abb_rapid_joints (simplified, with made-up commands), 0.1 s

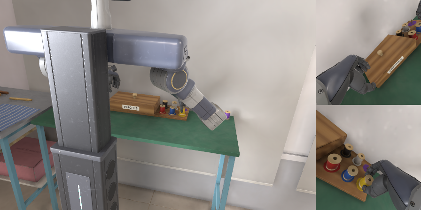R joints 40 50 -73 77 24 -56 34, 632 -199 57, 11 0 -99, 99 2 11, 27, tips 14 25 124, 23 65 125, 6 67 125, -10 43 56, -22 41 51. L joints 6 31 1 99 13 -89 -17, 562 212 163, 11 0 -99, -97 24 -10, 45, tips 15 -16 125, 20 -77 125, 4 -76 125, -12 -77 121, -27 -79 109. Torso joints 597. Base. Camera -645 -347 631, 89 21 -40, 24 -97 4
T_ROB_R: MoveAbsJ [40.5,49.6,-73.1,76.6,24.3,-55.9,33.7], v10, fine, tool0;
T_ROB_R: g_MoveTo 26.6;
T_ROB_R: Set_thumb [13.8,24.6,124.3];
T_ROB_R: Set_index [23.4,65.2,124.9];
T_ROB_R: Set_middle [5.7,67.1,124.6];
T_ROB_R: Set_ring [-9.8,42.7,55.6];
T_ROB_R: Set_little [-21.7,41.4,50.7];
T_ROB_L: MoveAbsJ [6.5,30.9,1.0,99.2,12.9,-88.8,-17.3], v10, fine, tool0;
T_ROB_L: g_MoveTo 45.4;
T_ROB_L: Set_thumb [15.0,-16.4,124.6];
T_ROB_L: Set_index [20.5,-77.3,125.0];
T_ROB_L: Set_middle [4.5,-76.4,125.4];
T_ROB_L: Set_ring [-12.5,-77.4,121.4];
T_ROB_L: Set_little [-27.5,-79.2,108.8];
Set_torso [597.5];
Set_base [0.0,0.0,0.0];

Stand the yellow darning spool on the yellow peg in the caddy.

T_ROB_R: MoveAbsJ [40.7,49.5,-74.2,75.8,24.2,-54.6,34.3], v60, fine, tool0;
T_ROB_R: g_MoveTo 11.7;
T_ROB_R: Set_thumb [15.4,35.0,122.1];
T_ROB_R: Set_index [22.8,60.7,124.3];
T_ROB_R: Set_middle [5.6,62.6,123.1];
T_ROB_R: Set_ring [-10.1,42.5,55.8];
T_ROB_R: Set_little [-21.3,41.2,50.9];
T_ROB_L: g_MoveTo 45.2;
T_ROB_L: Set_thumb [15.2,-16.0,124.8];
T_ROB_L: Set_index [20.5,-77.7,125.3];
T_ROB_L: Set_middle [4.5,-76.3,125.4];
T_ROB_L: Set_little [-27.6,-78.7,108.9];
